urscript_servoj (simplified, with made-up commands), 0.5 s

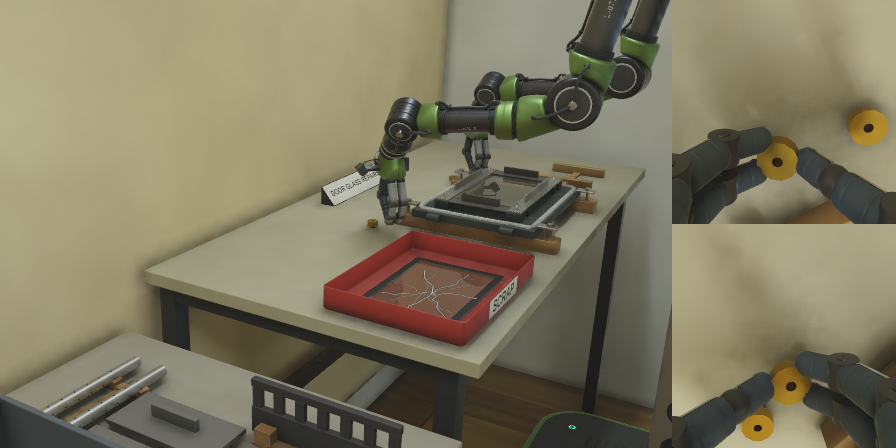R joints 1 5 80 -25 -58 -134, 534 -264 43, -5 5 -100, -77 64 7, 13, tips 0 -14 142, 12 15 145, -12 18 146. L joints 10 6 80 30 -63 122, 531 256 43, -6 5 -100, 77 -64 -7, 14, tips 0 14 143, 12 -16 145, -12 -17 146. Torso joints 815. Base. Camera -204 1729 578, 48 -81 -32, -86 -52 2
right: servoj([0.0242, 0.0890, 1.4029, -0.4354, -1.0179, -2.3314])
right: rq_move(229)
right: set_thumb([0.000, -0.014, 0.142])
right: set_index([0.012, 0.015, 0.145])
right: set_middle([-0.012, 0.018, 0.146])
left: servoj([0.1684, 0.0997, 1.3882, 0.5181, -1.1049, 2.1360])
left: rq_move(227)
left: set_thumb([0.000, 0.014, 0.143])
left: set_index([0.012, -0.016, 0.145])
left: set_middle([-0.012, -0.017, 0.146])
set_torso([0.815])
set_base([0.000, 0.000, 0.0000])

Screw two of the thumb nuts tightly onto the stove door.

right: servoj([-0.0402, -0.1455, 1.8503, -0.2913, -1.1545, -2.6314])
right: rq_move(255)
right: set_thumb([0.000, 0.014, 0.127])
right: set_index([0.012, -0.010, 0.133])
right: set_middle([-0.012, -0.011, 0.132])
left: servoj([0.0956, -0.1410, 1.8449, 0.4247, -1.2391, 2.3650])
left: rq_move(255)
left: set_thumb([0.000, -0.012, 0.129])
left: set_index([0.012, 0.007, 0.135])
left: set_middle([-0.012, 0.008, 0.134])
set_base([0.000, 0.000, -0.0002])
